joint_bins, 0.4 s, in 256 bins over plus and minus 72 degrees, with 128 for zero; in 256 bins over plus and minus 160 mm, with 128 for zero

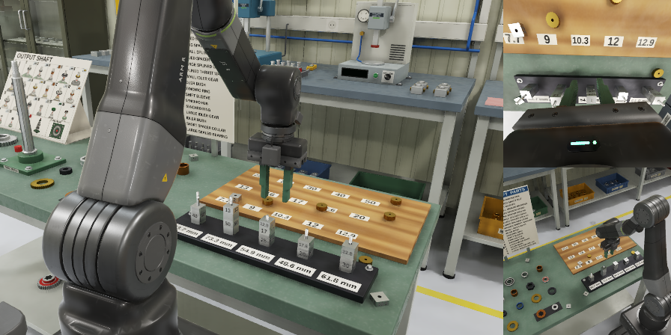R joints -7 31 100 0 50 1, 484 -11 90, 0 0 -100, 11 -99 0, 36. Torso joints 381. Base. Camera -254 -365 468, 81 45 -37, 50 -87 2

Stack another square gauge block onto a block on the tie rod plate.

113 139 113 128 132 135 83 128 128 128 128
